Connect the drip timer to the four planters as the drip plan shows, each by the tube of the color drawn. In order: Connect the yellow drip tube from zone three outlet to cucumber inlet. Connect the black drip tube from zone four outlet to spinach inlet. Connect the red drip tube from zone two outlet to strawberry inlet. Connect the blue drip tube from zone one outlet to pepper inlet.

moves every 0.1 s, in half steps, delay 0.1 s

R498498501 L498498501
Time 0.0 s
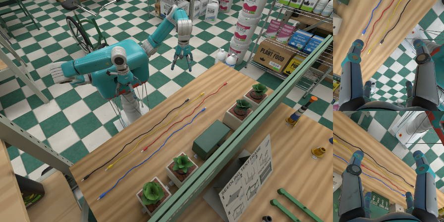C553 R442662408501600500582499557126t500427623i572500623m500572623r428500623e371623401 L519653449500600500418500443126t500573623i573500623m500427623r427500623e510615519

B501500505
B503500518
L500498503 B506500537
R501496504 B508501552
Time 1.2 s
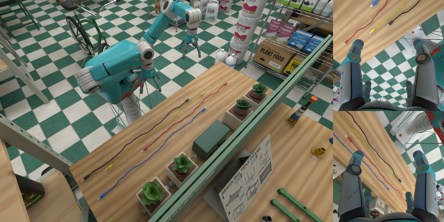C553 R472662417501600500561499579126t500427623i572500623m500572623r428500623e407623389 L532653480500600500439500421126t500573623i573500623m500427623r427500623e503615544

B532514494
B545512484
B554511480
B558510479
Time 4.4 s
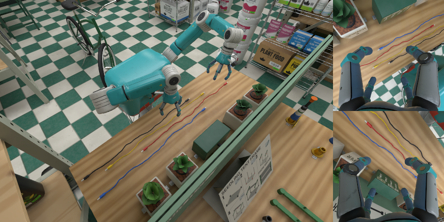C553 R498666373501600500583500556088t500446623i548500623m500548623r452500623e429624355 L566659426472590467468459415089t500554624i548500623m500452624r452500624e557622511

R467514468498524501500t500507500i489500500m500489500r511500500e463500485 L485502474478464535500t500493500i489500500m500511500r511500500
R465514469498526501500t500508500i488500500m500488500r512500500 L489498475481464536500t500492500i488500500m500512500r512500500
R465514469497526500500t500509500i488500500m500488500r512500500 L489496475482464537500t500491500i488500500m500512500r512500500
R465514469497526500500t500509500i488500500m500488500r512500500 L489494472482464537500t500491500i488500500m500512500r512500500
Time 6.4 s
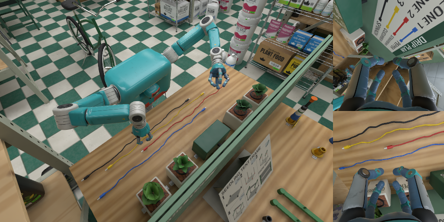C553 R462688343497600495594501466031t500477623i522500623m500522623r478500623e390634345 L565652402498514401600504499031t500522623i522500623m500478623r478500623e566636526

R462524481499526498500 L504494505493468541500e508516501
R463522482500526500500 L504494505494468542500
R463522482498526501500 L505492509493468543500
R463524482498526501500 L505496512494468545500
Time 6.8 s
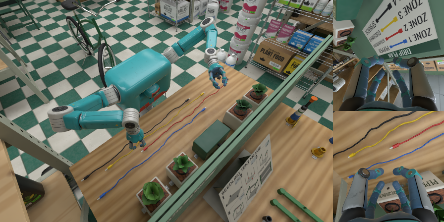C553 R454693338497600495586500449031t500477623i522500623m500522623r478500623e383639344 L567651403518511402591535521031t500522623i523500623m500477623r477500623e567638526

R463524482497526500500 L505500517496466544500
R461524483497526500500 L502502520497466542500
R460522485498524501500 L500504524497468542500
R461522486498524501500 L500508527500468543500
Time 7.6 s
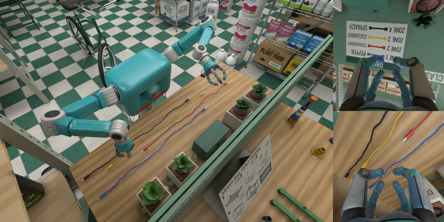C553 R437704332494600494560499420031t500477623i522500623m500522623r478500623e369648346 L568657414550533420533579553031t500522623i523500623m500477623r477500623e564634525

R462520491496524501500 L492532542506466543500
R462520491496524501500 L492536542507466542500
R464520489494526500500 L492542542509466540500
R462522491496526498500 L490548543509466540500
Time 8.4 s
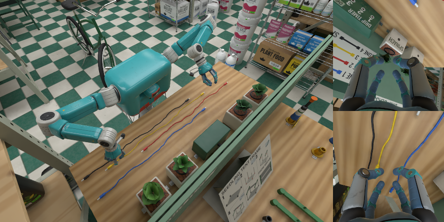C553 R422714327491599491527494404031t500477623i522500623m500522623r478500623e357657351 L565679434551573455455567558031t500522623i523500623m500477623r477500623e563632525

R470516497497522500500 L494568545513462536500e508506493
R470516497497520500500 L494574545515460535500e511512491
R475514498497518500500 L496574544513460533500e512516492
R477512499497516500500 L496576544515458532500e513518491
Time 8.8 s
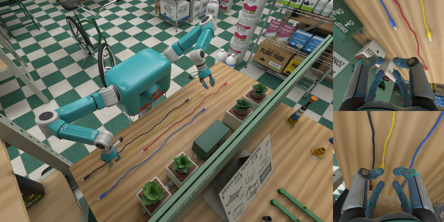C553 R416718327490599491512492401031t500477623i522500623m500522623r478500623e352660354 L563695444540589477424546546031t500522623i523500623m500477623r477500623e565635523

R480510499497514500500 L493578546516458531500e515518490
R480510499497512500500 L491576545517460528500
R482508497497512500500 L490568543514464525500
R484506500498510501500e490514506 L490560540513466521500
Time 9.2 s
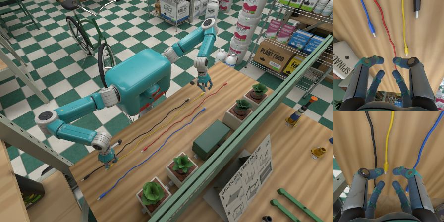C553 R412721326489599490502490401031t500477623i522500623m500522623r478500623e350662357 L561712454524597497406524524031t500522623i523500623m500477623r477500623e569639521

R487504501498510501500 L491548535512472516500
R489504499499508498500 L493538528512478514500
R490502501500506500500 L493528522509482511500
R493500501498504501500 L496520517505488506500
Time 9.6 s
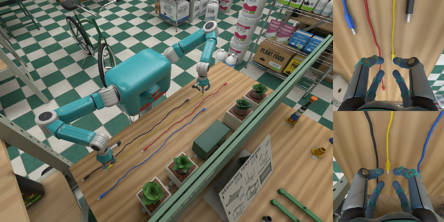C553 R409722326489599490496489401031t500477623i522500623m500522623r478500623e348664358 L559721460513599509401512508031t500522623i523500623m500477623r477500623e571643521

R496500501 L498508510503494503500
hold
hold
hold
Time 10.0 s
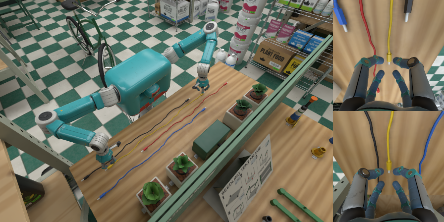C553 R409722326488599489496489401031t500477623i522500623m500522623r478500623e348665358 L559722462511599511401511505031t500522623i523500623m500477623r477500623e571643521

L500498500
hold
R498496501
L498496501
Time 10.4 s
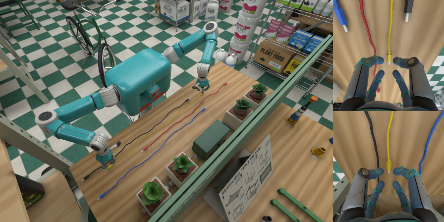C553 R409722326488599489496489401031t500477623i522500623m500522623r478500623e348665358 L559722462511599511401511505031t500522623i523500623m500477623r477500623e571643521

R498496501
hold
hold
R501516502 L500516503
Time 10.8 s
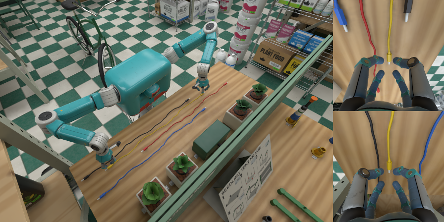C553 R409722326488599489496489401031t500477623i522500623m500522623r478500623e348665358 L559722462511599510401511505031t500522623i523500623m500477623r477500623e571643521

R504536502 L502536506
R504546502502498499500 L502544509
R503542500 L502542509e508512491
R501538502 L500538506e508508491
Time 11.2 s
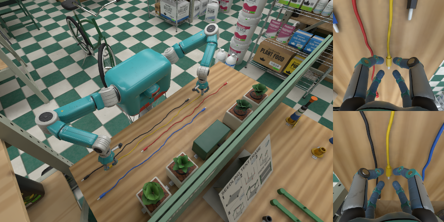C553 R410731326489599490496489401031t500477623i522500623m500522623r478500623e349663357 L560731463511599511401511505031t500522623i523500623m500477623r477500623e573646519

R501532502e513486491 L500532503
R501522502 L500522503
R500514500 L500514503
L498506501
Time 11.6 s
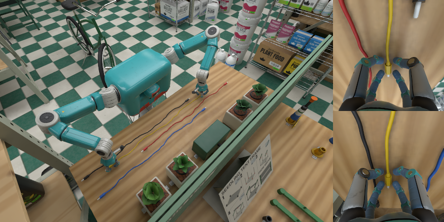C553 R410737326489599490496490401031t500477623i522500623m500522623r478500623e351661355 L560737463511599511401511505031t500522623i522500623m500477623r477500623e574648517

R498500501
Ri501500500
hold
Rt500504500i496500500m500496500r504500500 Lt500497500i496500500m500504500r504500500
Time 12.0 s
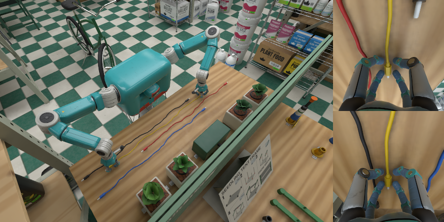C553 R410737326489599490496489401031t500478623i522500623m500522623r478500623e351661355 L560737463511599510401511505031t500522623i522500623m500477623r477500623e574648517

Rm500495500r505500500 Lt500496500m500505500r505500500
Rt500504500m500495500r505500500 Li495500500m500505500r505500500
Rt500504500i496500500m500494500r506500500 Lt500496500i495500500m500505500r505500500
Rt500504501i496500501m500495500r506500500 Lt500496501m500505500r505500500
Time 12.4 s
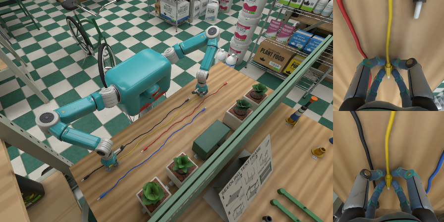C553 R410737327489599490496490401022t500482623i518500623m500517624r482500624e351661355 L560737463511599510401511505022t500518623i517500623m500482623r482500623e574648517

Rt500504500i496500500m500499499r501500499 Li495500501m500501500r501500500
Rt500505500i495500500m500500499r500500499 Lt500496500i495500500
Rt500505500i494500500 Lt500495500i495500500m500500499
Rt500501500 Lt500495499i499500499
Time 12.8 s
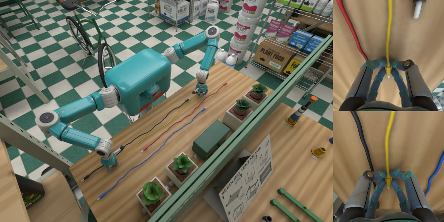C553 R410737327489599490496489401017t500487624i513500624m500518623r483500623e351661355 L560737463511599510401511505017t500513624i513500624m500482624r482500624e574648517

Rt500509495i486500493m500485493r516500493 Lt500494497i490500496m500511496r511500496
Rt500519488i473500481m500471483r529500483 Lt500484490i476500485m500525486r525500486
Rt500526481i465500470m500465473r536500472 Lt500477483i466500473m500535475r535500474
Rt500522485i469500475m500468477r532500476 Lt500476482i465500471m500535473r534500473
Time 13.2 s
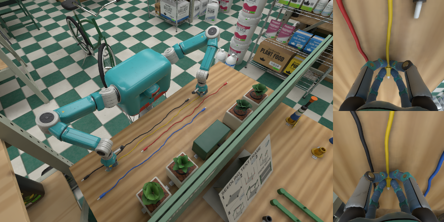C553 R410737326489599490496489401011t500489622i510500622m500514623r485500623e351661355 L560737463511599511401511505012t500511622i511500623m500485623r486500623e574648517

R500494500t500520486i471500478m500470478r531500478 L500494500r534500472
R500488500t500517489i476500483m500474483r526500483 L500488500
R500480500 L500480500
R498472501 L498470501
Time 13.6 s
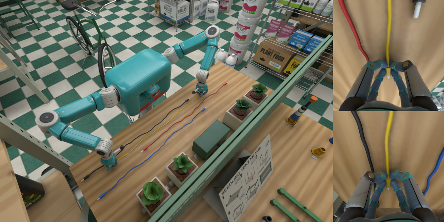C553 R410734326489599490496489401011t500490622i510500622m500514623r486500623e351661356 L560734463511599510401511505011t500510622i511500622m500486623r486500623e573648518

R498462501 L498462501
R498456501 L498456501
R498460501 L498462501
R498470501 L500470500
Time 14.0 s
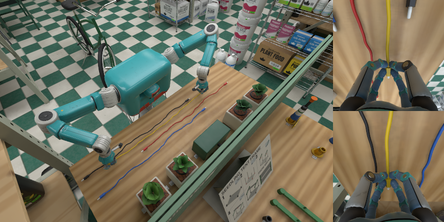C553 R410727327489599490496489401011t500490622i510500622m500514623r486500623e349662357 L560727463511599510401511505011t500510622i510500622m500486623r486500623e572645521

R500484500 L500482500
R499494498
hold
hold
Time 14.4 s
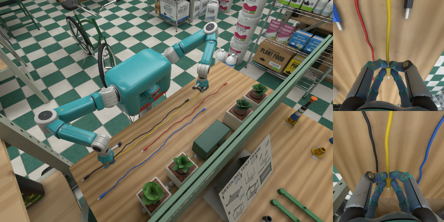C553 R410725326489599490496489401011t500490622i510500622m500514623r486500623e349662358 L560725463511599511401511505011t500510622i510500622m500486623r486500623e571644522

hold
hold
R509480498500494500500 L492486485500504500500
R520464496500488500500 L485472465500508500500
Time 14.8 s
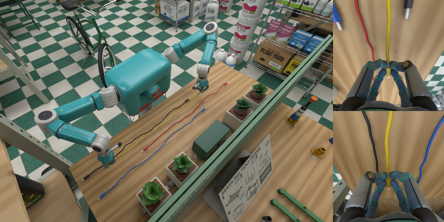C553 R411723326489599489499489401011t500490622i510500622m500514623r486500623e349662357 L559723461512599510401511507011t500510622i510500622m500486623r486500623e571644521

R527460492500476500500 L477458446500520500500e493470447
R530460492500466500500 L472452434499532498500e490466437
R532462491500460500500 L466456428499540498500e489472433
R535464491500456500500 L465462427500546500500e489478430
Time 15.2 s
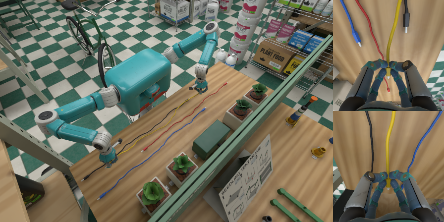C553 R417716324491599487520489403011t500490622i510500622m500514623r486500623e353659354 L553716449514599507404512527011t500510622i510500622m500486623r486500623e569638508

R539470490500454500500 L465472424500548500500
R540476488500454500500 L465478424500548500500
R543484489500454500500 L464486423500548500500
R546490489502456499500 L465492421499548498500
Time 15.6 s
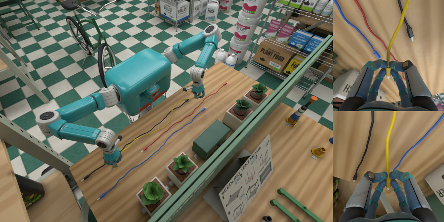C553 R426711321496599485552489415011t500489622i510500622m500514623r486500623e359655350 L546711432516599503420511559011t500510622i510500622m500486623r486500623e567636492

R548496487502456499500 L465496421497548500500
R546500486499454498500 L465496421498548501500e479506431
R545506487499454498500 L463500421500548500500
R543512489500456500500 L463502421499548498500
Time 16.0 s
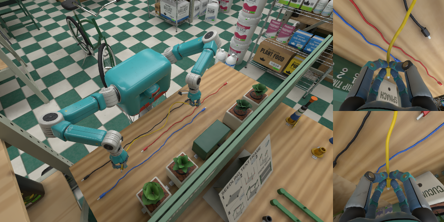C553 R436712318502599484578489438011t500490622i510500622m500514623r486500623e366653346 L539711414516599497446511584011t500510622i510500622m500486623r486500623e562637477

R540520488500456500500 L465508421499546498500
R536526490500454500500e529490488 L468514424499546498500
R529530488502456499500 L466524428498548501500
R528528486500458497500 L470532430498546501500e480536443
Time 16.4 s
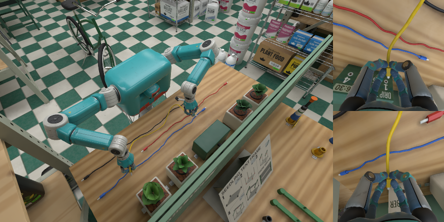C553 R445718315507599487595489470011t500489622i510500622m500514623r486500623e373651343 L531716395513599491483511598011t500510622i510500622m500486623r486500623e558643463

R527528482500460500500 L485538431499542498500e479540446
R527524479500466500500 L498538435499534498500e482540455
R529522475500476500500 L512534444498522501500
R527518473499484498500 L521526455497512500500
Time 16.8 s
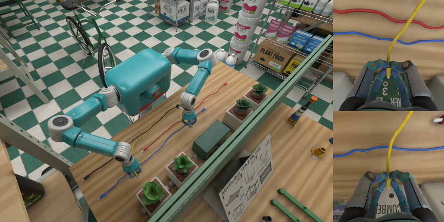C553 R451724311510599488599489491011t500489622i510500622m500514623r486500623e379651339 L531723383511599488504511599011t500510622i510500622m500486623r486500623e554652453

R523512477499492498500 L520516469
R515508484 L515510481
R508502493 L509502492500500500500
R502498499500500500500
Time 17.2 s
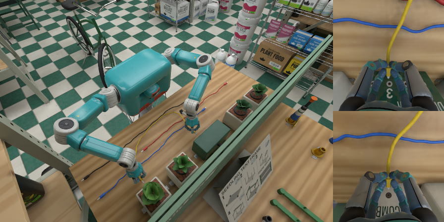C553 R455726307511599488599489494011t500489622i510500622m500514623r486500623e384652337 L534726378511599488506512599011t500510622i510500622m500486623r486500623e553656450

hold
hold
hold
hold
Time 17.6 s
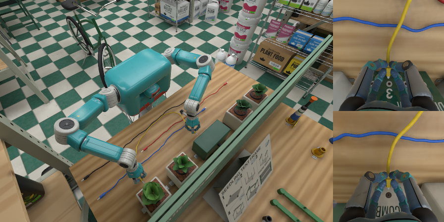C553 R455726307510599488599489495011t500489622i510500622m500514623r486500623e384652337 L534726378511599488506512599011t500510622i510500622m500486623r486500623e553656450

hold
L496496501
hold
L498496501
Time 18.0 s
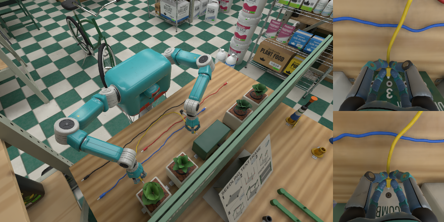C553 R455726307510599488599489495011t500489622i510500622m500514623r486500623e384652337 L534726378511599488506512599011t500510622i510500622m500486623r486500623e553656450

hold
hold
R506498492 L506498495
R514498485 L515498487
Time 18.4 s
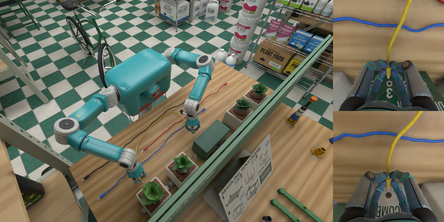C553 R455726306511599488599489495011t500489622i510500622m500514623r486500623e385652337 L535726378511599487506512599011t500510622i510500622m500486623r486500623e553656450

R517498483 L520498483
R515498484501500502500 L518498484500498500500
R512496487 L514496488
R509496489 L509496489
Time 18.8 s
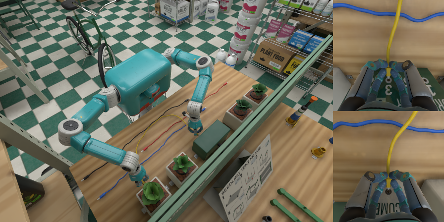C553 R459726302510599489599490495011t500489622i510500622m500514623r486500623e389652336 L539726374511599488505512599011t500510622i510500622m500486623r486500623e552659449

R508496491 L508498491
R508496493 L506498492
R508496493 L508498493
R508498493 L508496493
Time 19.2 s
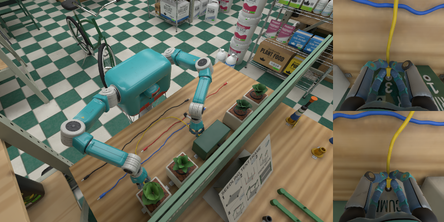C553 R460726301510599489599490494011t500489622i510500622m500514623r486500623e392653335 L540726372511599488505512599011t500510622i510500622m500486623r486500623e551660447

R509498492t500518488i474500481m500473481r528500481 L508496491
R509498492t500520486i471500478m500470478r531500478 L509496489
R508498493t500522484i469500474m500467475r533500474
R503496497499498498500t500523483i468500472m500466473r535500472
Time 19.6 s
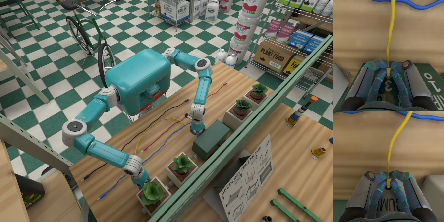C553 R461726299509599489599490494011t500490622i510500622m500514623r486500623e393653335 L541726371511599488505511599011t500510622i510500622m500486623r486500623e551661447

hold
hold
hold
R502500499491500492500t500521485i471500476m500469476r532500476 L502498499491500492500t500480486i470500476m500532476r532500476
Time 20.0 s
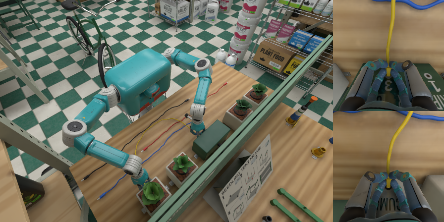C553 R461726299510599489599490495011t500490622i510500622m500514623r486500623e393653335 L541726371511599488505511599011t500510622i510500622m500486623r486500623e551661447

R500502500483500483500t500510493i484500489m500481488r520500488 L498500501483500483500t500490493i483500488m500520488r520500488e508476515
R498502501476500479500t500497500i501500499m500497498r503500498 L498500504479502479500t500503500i500500499m500503498r503500498
R497500503476500479500t500493501i508500501m500504500r497500500 L498500504477502480500t500507501i507500501m500496500r496500500
R498498501484498485500t500492501i508500501r496500500 L498500504t500508501i508500501
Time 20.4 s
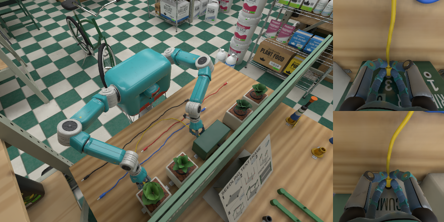C553 R461727300522594474597476498015t500487622i513500622m500516623r484500623e385653337 L541727371524594474508525597016t500513622i513500622m500484623r484500623e552656450

R498500501t500493502i508500502m500504501 L498500504495500497500t500507502i507500501m500497500r497500500
Rt500497501i503500501m500502501r497500501 L498498501499500498500t500502501i504500501
Rt500501500r499500500 Li501500500m500498500
Ri499500500m500499500 Li499500500m500499500r501500500
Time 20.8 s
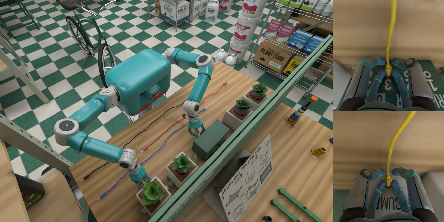C553 R461727299525593472596474499024t500481623i519500624m500519623r481500623e383654337 L541727371525593472509527596024t500519624i519500623m500481623r482500623e553655450

Rm500499500r501500500 Lm500501500r501500500
hold
Rt500505500i494500500m500495500r504500500 Lt500494500i495500500m500505500r505500500
Rm500494500r505500500
Rt500505500i494500500m500499500r501500500 Lt500494500i495500500m500505500r505500500
